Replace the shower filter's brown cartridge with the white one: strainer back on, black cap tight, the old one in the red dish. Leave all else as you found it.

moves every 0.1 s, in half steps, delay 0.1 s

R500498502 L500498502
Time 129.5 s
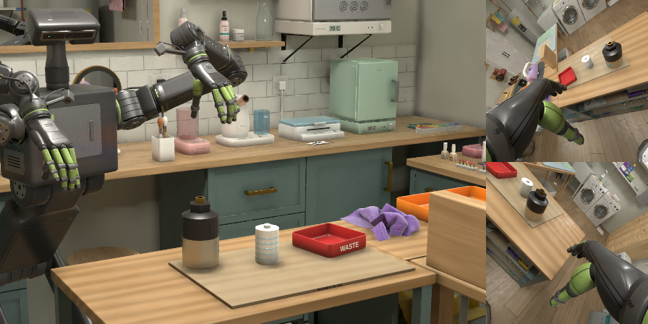C512 R401602683500600501571501430096t515488623i521606624m504606625r487607622l472604602e309532701 L481577755501600501429500570096t515512623i521394624m504394625r487393622l472396602e491555839

B504501501
B513504502
B525508504
B536512506
B545514507
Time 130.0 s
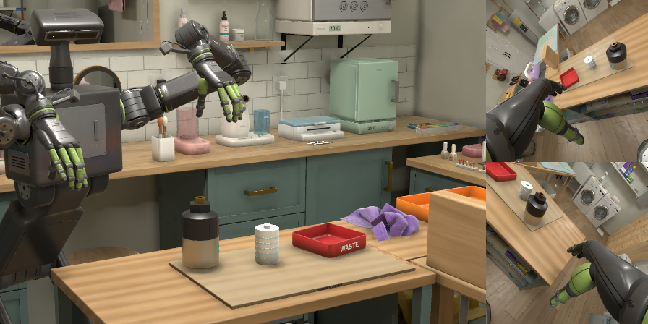C512 R410602679500600501572500431096t515488623i521606624m504606625r487607622l472604602e320532696 L490576753501600500428501569096t515512623i521394624m504394625r487393622l472396602e500555835

B551516508
B554517508
B553517508
B549516508
B542514507
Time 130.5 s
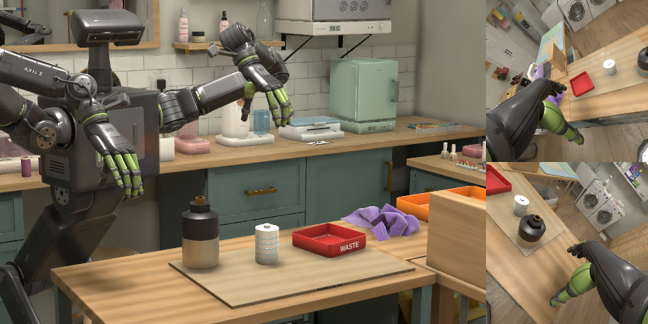C512 R440602668500600501574501433096t515488623i521606624m504606625r487607622l472604602e344532684 L517577743501600501426500567096t515512623i521394624m504394625r487393622l472396602e521555828

B533511505
B522507503
R491496503 B510503502
hold
hold
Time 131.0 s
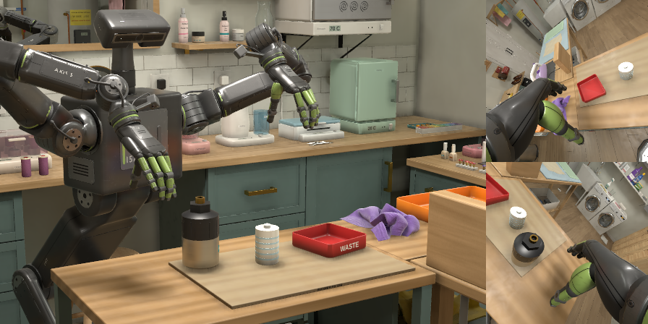C512 R454602663500600501575501434096t515488623i521606624m504606625r487607622l472604602e360532676 L530577740501600501425500566096t515512623i521394624m504394625r487393622l472396602e535555823

L496498499
hold
hold
hold
hold
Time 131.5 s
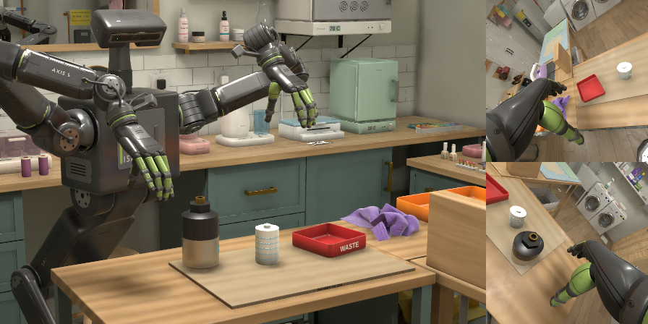C512 R453602663500600501575501434096t515488623i521606624m504606625r487607622l472604602e361532676 L530577739501600501425500566096t515512623i521394624m504394625r487393622l472396602e535555823

hold
R498500502503500496500 L491500494500504500500
R500502498505500493500 L485504483500510500500
R501506496510502487500 L473508467500518500500
R501510494515502484500 L463512455500524500500
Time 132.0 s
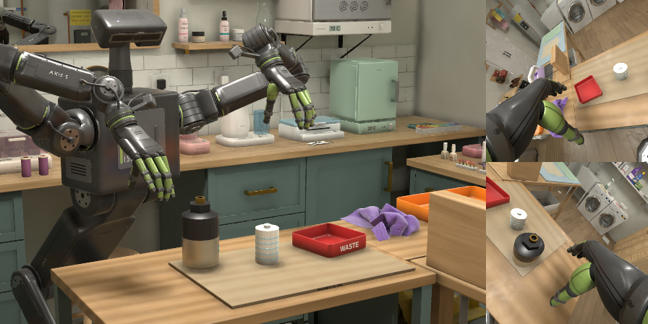C512 R454603663505600505575500433096t515488623i521606624m504606625r487607622l472604602e358535674 L527578735501600501430500572096t515512623i521394624m504394625r487393622l472396602e536555820

R501514494520502479500 L453516444500530500500
R503516492522502475500 L446518436498534500500
R503516492523502473500 L444520434498536500500e501502445
R503516494522502475500 L446520436500538500500e499502445
R505516495522502475500 L446518436500538502500e498506441
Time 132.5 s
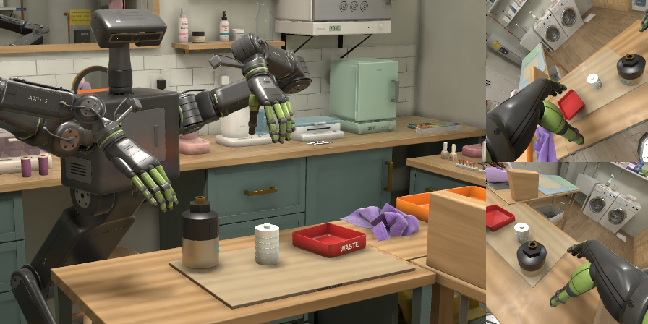C512 R456607661527593525573497432096t515488623i521606624m504606625r487607622l472604602e349553668 L513584718501600501457499590096t515512623i521394624m504394625r487393622l472396602e536556805

R505516495523502473500 L446518436498536502500
R505518495523504473500 L444520436498536500500
R505518497522504475500 L446520436498536500500
R505516497522502475500 L446518436498536502500
R505518495522502475500 L448518437498536502500
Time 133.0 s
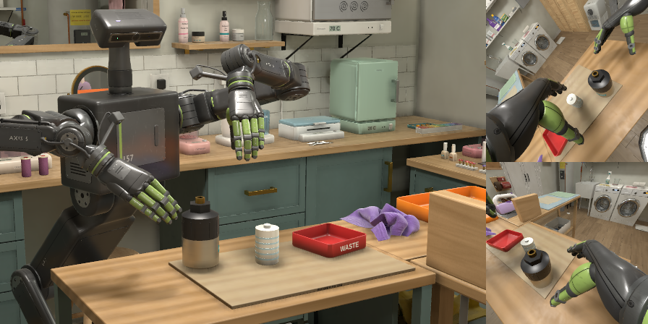C512 R458612660549576543570495429096t515488623i521606624m504606625r487607622l472604602e341577666 L497589699500600500491500600096t515512623i521394624m504394625r487393622l472396602e534560787

R507524497522502475500 L446520436498536500500e477516431
R508530501523502473500 L446520436498536500500e473514433
R509540506523504473500 L447520439500536500500
R513550510520502475500 L451524443500534500500
R513554510518502479500 L459526453498528502500
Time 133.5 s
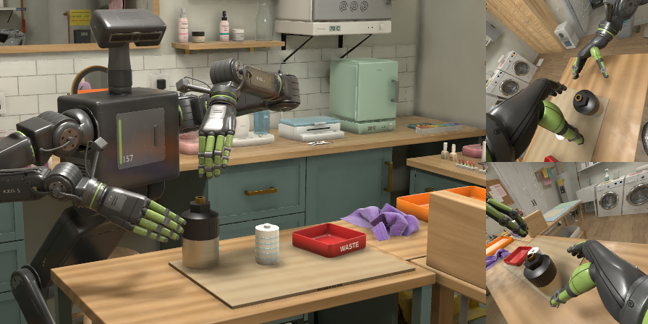C512 R461620660565554554567494426096t515488623i521606624m504606625r487607622l472604602e340602670 L484595682501600501522499598096t515512623i521394624m504394625r487393622l472396602e528564771

R512552512517502483500 L471526465498520502500
R510540512512502486500 L483524481498512500500
R507524509508500491500 L491520492498506500500
R503512507503500496500 L496508499
hold
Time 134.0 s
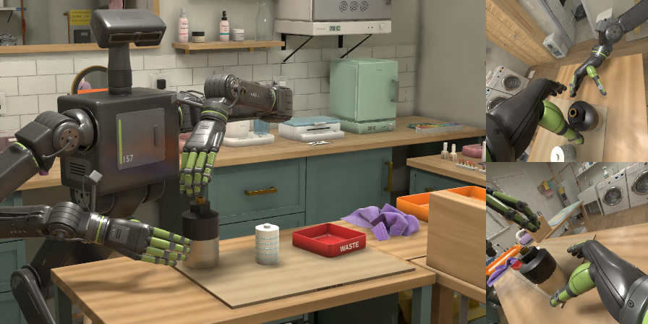C512 R464630662572537559566493425096t515488623i521606624m504606625r487607622l472604602e343623678 L478602675500600500536500593096t515512623i521394624m504394625r487393622l472396602e523570762

L499498504
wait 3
R499496504 L501496504
R499494504 L501496506
hold
hold
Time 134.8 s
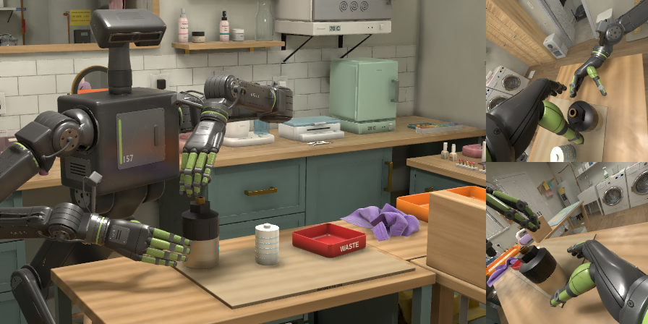C512 R464630662572538559565493425096t515488623i521606624m504606625r487607622l472604602e343622678 L478602675500600500536500593096t515512623i521394624m504394625r487393622l472396602e523570762

hold
R514504512t500505501i500498501m500499500r500496500l500497502 L502512502t500496501i500502501m500501500r500504500l500502501
R530512525t500520504i500490503m500494501 L504532503t500484504i500508503m500505501
R550520541t500508502i500495502m500496500 L506556503t500494502i500503501m500502500e506524501
R563524551t500497500i500499500e547542496 L506568503t500502499m500502500
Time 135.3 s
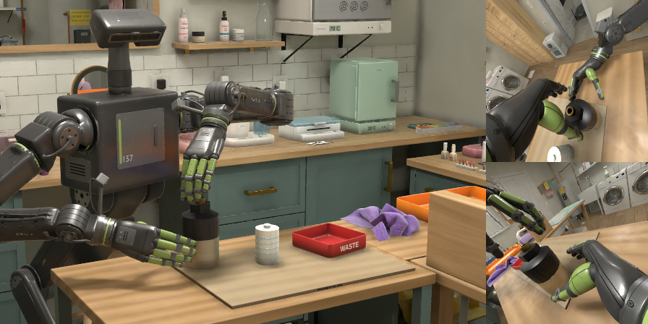C512 R468633665571538559566493425088t515499626i521600626m504603626r488603622l472602604e345623677 L479607675500600500536500593090t515503625i521399626m504397626r488397622l472398603e524572763

R555516546i500503499 L504558503t500507498
R537508533 L499540504
R517502519 L497520504
hold
hold
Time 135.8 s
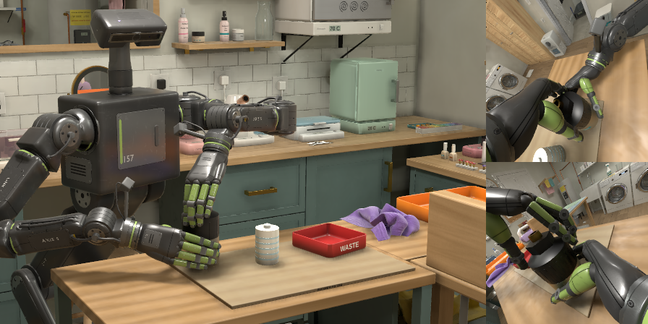C512 R479636674571537559566493425094t515492624i521600626m504602625r488603622l472601604e355633677 L479619675500600500536500593095t515508624i521399626m504397625r488397622l472398603e525579763

Ri500502499
Ri500503499
hold
R501498504t500512500i500504499m500488500r500488500l501491504 Lt500486501i500509500m500511500r500512500l500506503
R503500507 L500498502
Rt500510500m500488500r500489500l500491504 L500500502t500488500i500509499m500511500r500512500
Rt500499500m500493500r500494500l500494502 Lt500498500i500496500m500500499r500506500l501505503
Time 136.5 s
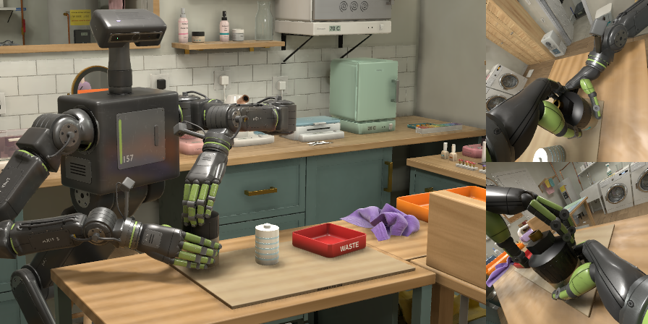C512 R479636674571537559566493425083t515500625i521603625m504593625r488593622l473595607e355634678 L479619675500600500536500593078t515499625i521406626m504405626r488407622l472402606e525579763

Rt500517501i500491503m500496500r500501500l500502499 Lt501484501i500506501m500504500r500499500
Rt502538497i500480504m500492499r500503500 Lt502465497i499517501m500509499r500498500
Rt503552491i499473504m500488499 Lt503451491i499526499m500515499
Ri499478502m500486498r500496500 Li499524500
R502500502t503549489i500476502m500484498r500493500l500499501 L498498502500490500500t504452490i499526499m501517499r500502500l499500500
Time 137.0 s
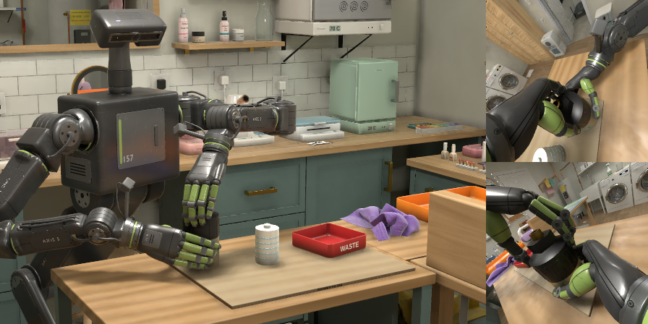C512 R479636674571538559566493425077t515503625i521598627m504592625r487593622l472594607e355634678 L479619675500600500536500593074t514495625i521407626m504405625r487409622l473409608e525579763

R502504502 L498498500500472500500
R502508502500502500500t503550489i500479502r500494500 L498498500500448500500m500518499r500507500
R502514502m500484498 L500498498500424500500t510453490e485480483
R502518502 L502498498500408500500t514453490
R502520502 L502498498500400500500
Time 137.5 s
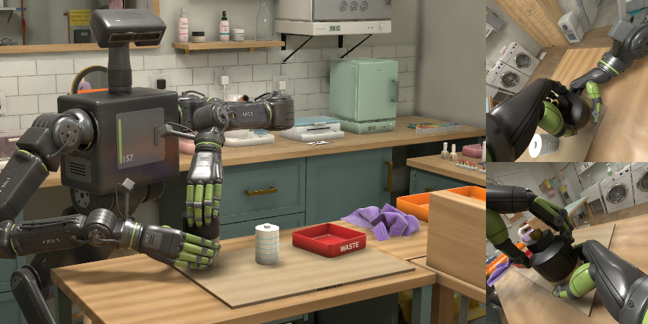C512 R479637674572537559566493425076t517503625i521596627m504592625r488591621l472593608e355633678 L479619675500600500492500600074t510495625i522407626m505405625r487410622l473411609e522574760

R502522502t500550489m500484498r500496500 L502498498500410500500e449472453
L500498498500448500500
Rt500549490i498477502m499485499r500497500 L500498500500482500500i499528499r501501500
hold
hold
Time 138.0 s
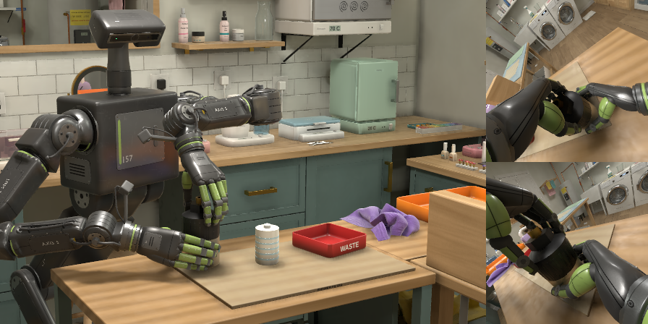C512 R479637674572536559566492425075t519503625i522596627m505592625r488591621l472593608e355634678 L479619674500600500443500582074t518494625i521406626m503406625r487412622l473411609e515571754

R501518504 L500498500500486500500t501468496i499518500m501512499l500499500
L500496498500472500500t500493500i500504500m500503500r500501500
L500496498500470500500t500502500i500499500m500499500r500499500
L500496498498476500500t501503500i500496500m500497500r500496500l500497499
L498490488489486490500t502507500i500494500m500493500r500490500l500493497
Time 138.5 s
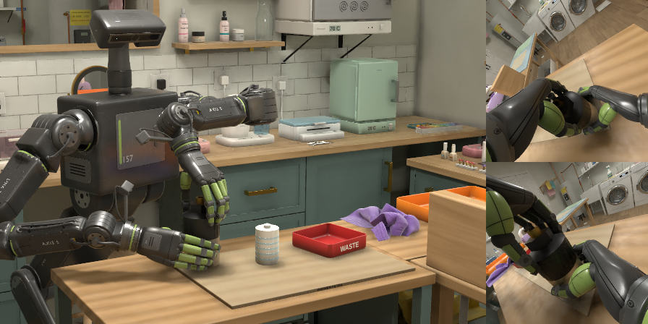C512 R479637674572536559566492425076t520504625i522596627m505592625r488591621l472593608e355634678 L479619674500600500431500573077t516497625i521405625m503405625r486411622l472410609e512570751

L497486471481494481500t501513498i500493499m500489500r501486499l500490495
L503484456478498476500t499514497m500494500r501489500
L513486447480502476500t498508498r501494500l499493497e471510477
L528490440486510486500t498502500i500499500m501501500l499494497
L544496440495516495500t498496501
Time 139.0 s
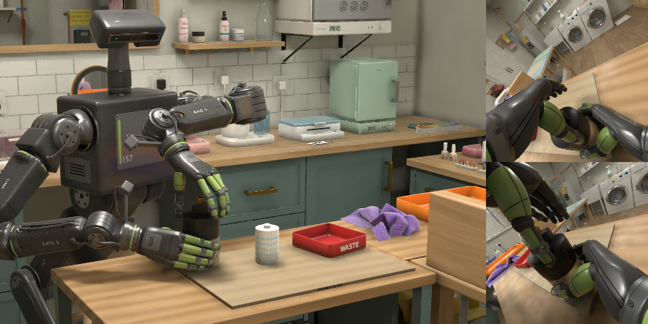C512 R479638674572536559565492425075t520504625i522597627m505592625r488591621l472593608e355634678 L480615662518597484430524567096t517517621i521397625m503395625r487396622l473401605e505571746

L565498460498518498500t496492502
L575500490498520500500t492490503
L571502526500522500500t488493502
L552502555500524500500
L515502571500524500500t485508497e563494563
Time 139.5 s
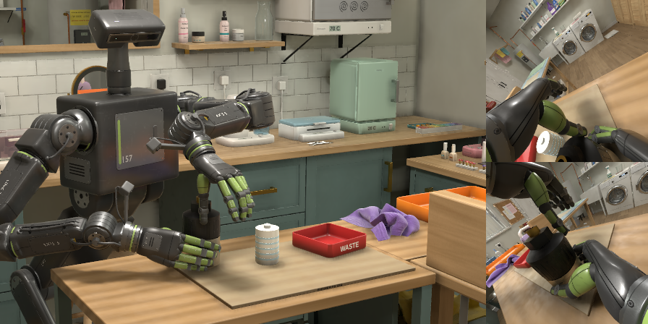C512 R479638674572536559565492425075t521504625i522596627m505592625r488591621l472593608e355635679 L496614658515597479442526577087t520498626i521397625m504395625r487396622l472399604e517573755

Rt496549489m500485498 L478502573502524500500t491512496e542488550
L442502557502524500500t497514496
L421500534502522502500t504511497
L415498500502522502500t509505500
L420498469500522502500t513498503
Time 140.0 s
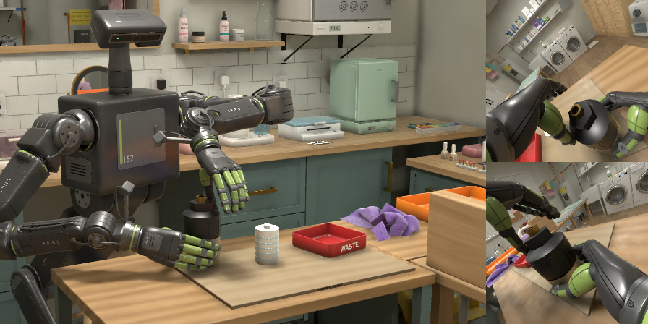C512 R479638674572536559565492425075t521504625i522596627m505592625r488591621l472593608e355634678 L486614671511597477460526588096t501512620i521397625m504396625r487396622l472399604e521571760

L443498440500520502500t515493504e460502457
Rt494547490i500475502r501495500 L474502423500520502500t513489504e464508462
L512502425498520500500t506489503e479512478
L544500442498520500500t499494501e499516496
L563498472498520500500t496497501e520516515
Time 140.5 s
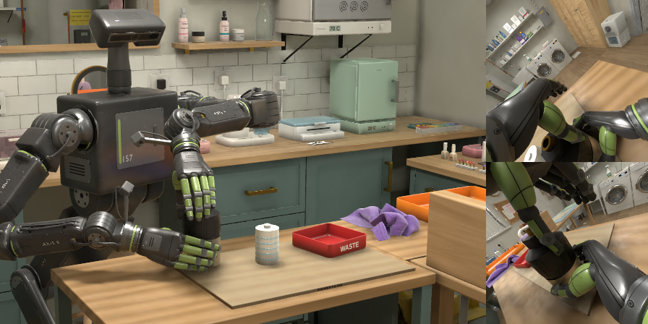C512 R479638674572536559565492425075t521504625i523596627m506593625r488592621l472593608e355635678 L477614654506597476478525594096t524508623i521397625m504396625r487396622l472399604e514573752

L571498502498522500500t492499500e539510537
L561498536498522500500t490503500e550506551
L540500563500522500500t488508498e556504564
Ri498478502r500496501 L503500578500522502500t493511498e549504561
L467500576500522502500t500512498e535502548
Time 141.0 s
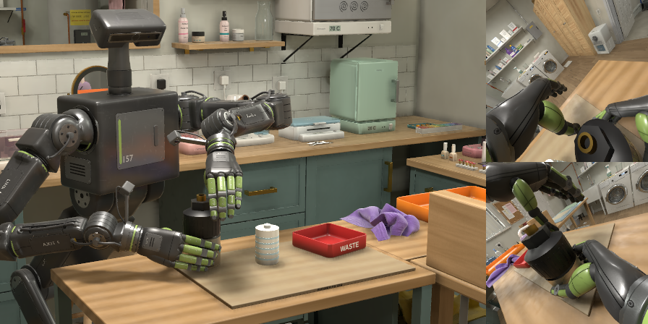C512 R479638674572536559565492425075t521504625i523595627m506592625r488591621l472593608e355634678 L491613660502597474496526596083t510494625i521397625m504396625r487396622l472399604e526575765

L434500558502522502500t507510499e514496523
Rt494549489i498477502r500493500 L414498532502522502500t513505501
Rt499549490i498477502 L407500497501522504500t518500502
L417502464501520504500t521497503
Rt497548489m499484498r500495500 L446506436500520502500t517492503
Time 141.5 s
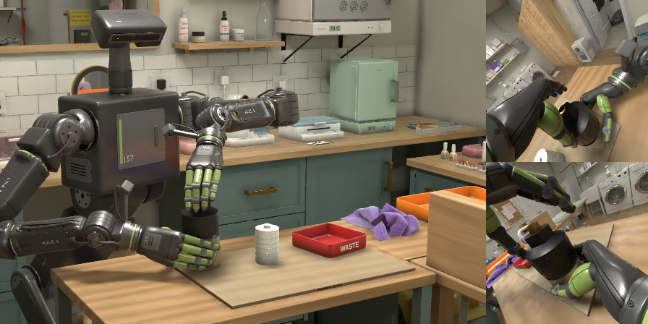C512 R479638674572536558565493424075t522505625i521597626m505593625r488591622l472593608e355634678 L473612669496597475516525596096t514515622i521397625m504396625r487396622l472399604e524574762

L482504426498520502500
L517498436496520501500t499495501
L544496455496520501500
L563496484498520502500t493500500
L571498514500520502500t490503500
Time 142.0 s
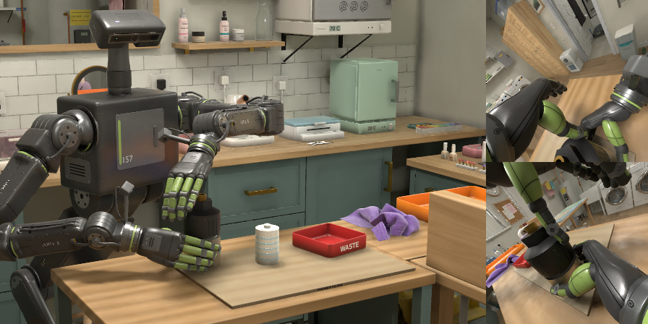C512 R479638674572537558565492425075t522505625i522597627m505593625r488591621l472593608e355635679 L473613652491597476533526591090t528501624i521397625m504396625r487396622l472399604e518580755

L559500546500522500500t488508499e538520541
L541504572502522498500t492513498e544514552
L525508579513514494500e535496544
Rt496549490r500496500 L508514572526504488500t508511499e516478523
L478516559531500487500t510505500e500464502
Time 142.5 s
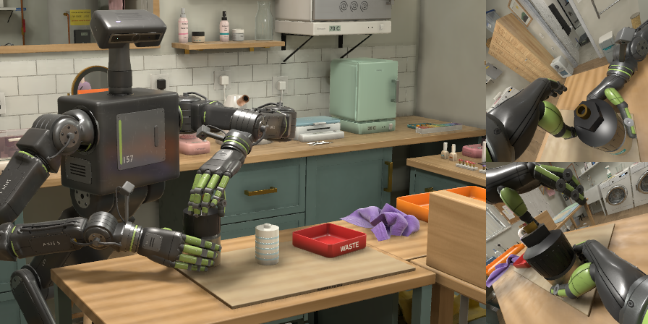C512 R479638674572537558565492425075t522504625i522597627m505592625r488591621l472593608e355634679 L485614666492598483548519586092t509503624i521397625m504396625r487396622l472399604e526581765

L456514547529500486500t507502500e486460486
L465506529518500491500t501503500
L490498513507500497500t499504500
L501498504t498503500
hold
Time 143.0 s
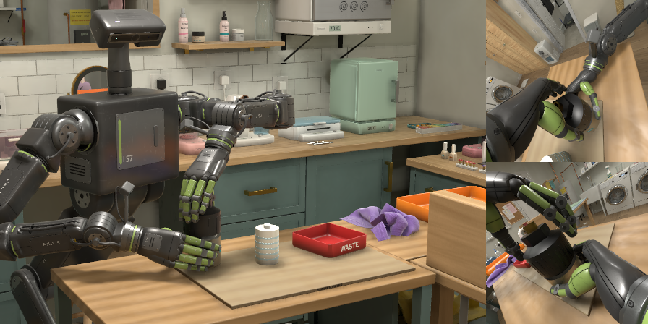C512 R479638674572536559565492425075t522504625i522597627m505592625r488591621l472593608e355635678 L479616675500600500548500588096t517509624i521397625m504396625r487396622l472399604e524575763

R500514502
hold
Rt495548489 L500498500
hold
L502500500
L502500500
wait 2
L504500503t499486501i500514501m500512500r500512500l500510505
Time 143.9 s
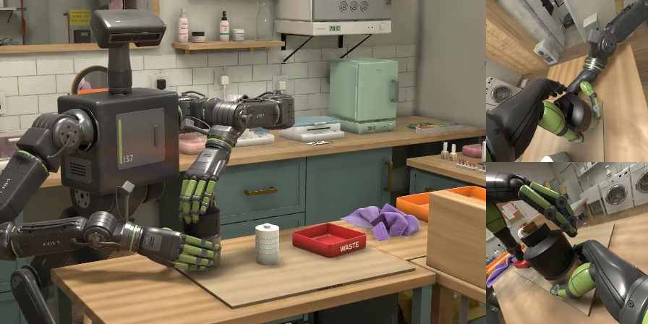C512 R479638674572536559565492425075t521504625i522597627m505592625r488591621l472593608e355635678 L479617675500600500548500588096t516510624i521397625m504396625r487396622l472399604e524575763

L505500505t499485501
Li500512500m500512500r500511500l500511504
Lt500504500i500499500m500512500r500511500l500505501
L502498502t500495500i500502500m500501500r500504500l500499500
Lt501478500i500509501m500503500
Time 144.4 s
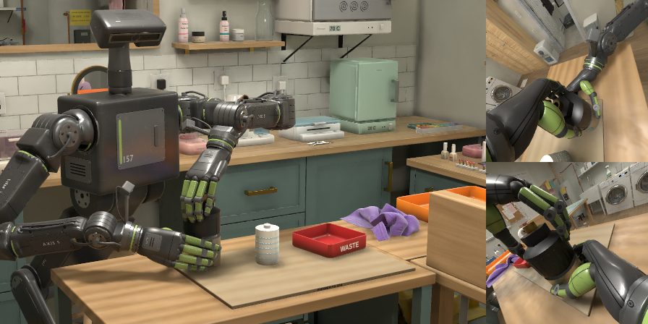C512 R479638674572536559565492425075t521504625i522597627m505592625r488591621l472593608e355635678 L480617675500600500548500588078t515501625i521408626m504408626r487413622l473415610e525575763

Lt502464497i499517500m500508499r500503500
L502498502500494500500t502463496i499519500m500512499r500506500
L500498500500466500500i499521499m500513498
L500498500502434500500t501465495m500513499r501507500l499500500
L500500500502418500500t501464495e487474490
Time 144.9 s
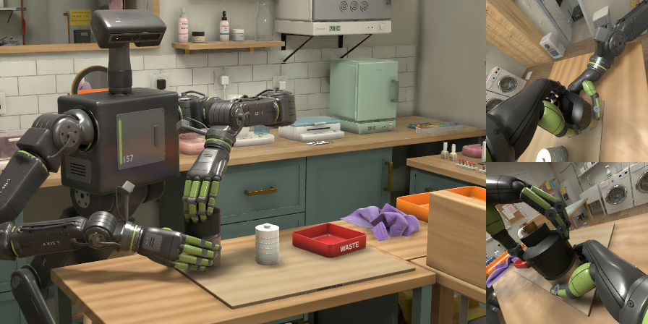C512 R479638674572536559565492425075t521504625i522597627m505592625r488591621l472593608e355635678 L480617675500600500532500595073t516496625i521409626m504408625r487412622l473411609e525573764

L500500500502408500500e478500472
L500500498502400500500
Rt494548489i498477502m500485499r501496501 L502500498502396500500
L502498498502406498500
Rr501495501 L502496500502446500500
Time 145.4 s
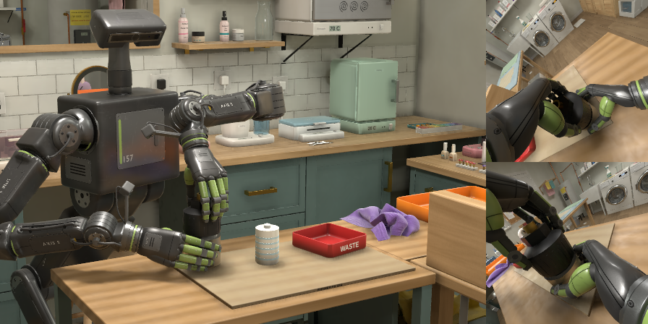C512 R479638674572536559565492425075t521504625i522597627m506593625r488592622l472593608e355634678 L480617674500600499446500584073t516496625i521409625m504408625r487413622l472413610e517568756

Rr500493500 L502494502500484500500t499464495l500498499
L502494502500498500500
hold
hold
L500488502
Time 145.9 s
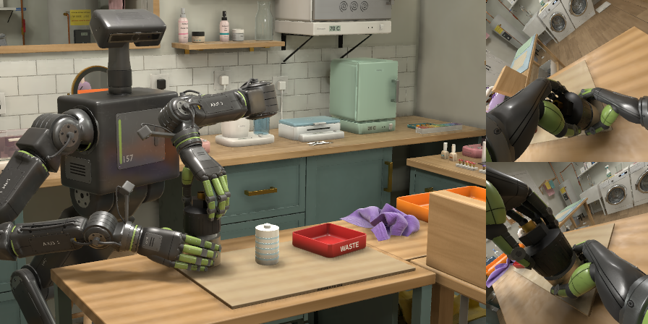C512 R479638674572537559565492424075t521504625i522597627m506592625r488591622l472593608e355635679 L480616674500600500433500575073t516496625i521409626m504408625r487413622l473414610e512567753

L502476500
L504460499
L507450495502502500500
L521452481500506500500
L538464468500510500500e496488501
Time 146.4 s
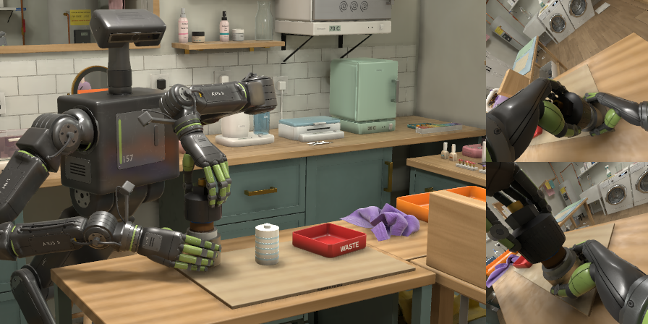C512 R479638674572536559565492424075t521504625i522597627m506593625r488591622l472593608e355635679 L481607673500600500434500576073t516497625i521409626m504408625r487413622l473414610e512563753

L552486454500514500500e498504498
L560510445498518500500e499520492
L559538447498520500500
L552558454500520500500
L545572461498520500500
